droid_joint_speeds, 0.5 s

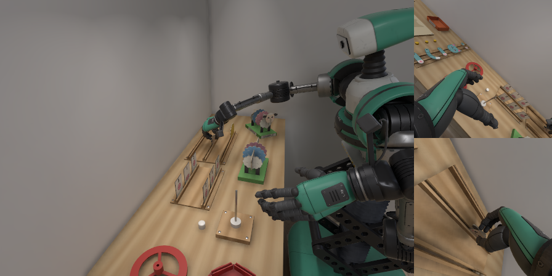R joints 88 17 -83 73 32 -93 48, 649 -117 46, -8 -51 -86, 100 -8 -4, 15, tips 14 33 125, 21 62 123, 4 64 125, -10 40 66, -21 39 60. L joints 5 27 69 132 76 -98 61, 366 444 237, 57 -69 -45, -69 -70 20, 96, tips 15 12 123, 21 -106 124, 4 -106 125, -13 -107 122, -28 -104 102. Torso joints 179. Base. Camera 414 872 561, 23 -86 -45, -97 -24 -4

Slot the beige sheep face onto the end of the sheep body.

[0.00, 0.00, 0.00, 0.00, 0.00, 0.00, 0.00, 1.00, 0.003, 0.024, -0.005, 0.001, -0.008, -0.002, 0.000, -0.014, -0.006, 0.000, 0.000, 0.000, 0.000, 0.000, 0.000, 0.00, 0.00, 0.00, 0.00, 0.00, 0.00, 0.00, 0.00, 0.000, 0.000, 0.000, 0.000, 0.000, 0.000, 0.000, 0.000, 0.000, 0.000, 0.000, 0.000, 0.000, 0.000, 0.000, 0.000, 0.000, 0.000, 0.000]
